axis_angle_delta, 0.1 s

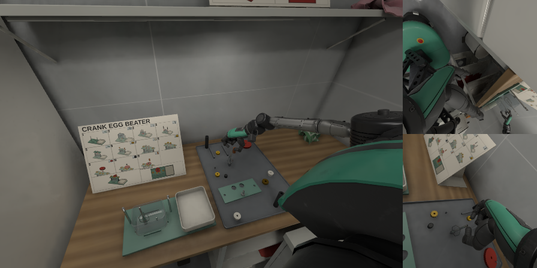R 481 -499 979, 6 2 -100, 91 42 7, 12, tips 18 28 106, 17 66 107, 6 44 74, -10 40 66, -21 39 60. L 275 231 834, 37 -91 18, -12 15 98, 96, tips 15 12 123, 21 -106 124, 4 -106 125, -13 -107 122, -28 -104 102. Base. Head -34 36. Camera 74 -49 1502, 67 -45 -59, -56 -83 0

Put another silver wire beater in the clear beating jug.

right position: 0.1 -0.1 -2.2; rotation: -0.82 -0.01 -0.57 0.1; gripper: 0.9; thumb: 0.0 0.3 0.0; index: 0.0 -0.2 0.0; middle: 0.0 0.0 0.0; ring: 0.0 0.0 0.0; little: 0.0 0.0 0.0
left position: 0.0 0.0 0.0
base: 0.0 0.0 0.0
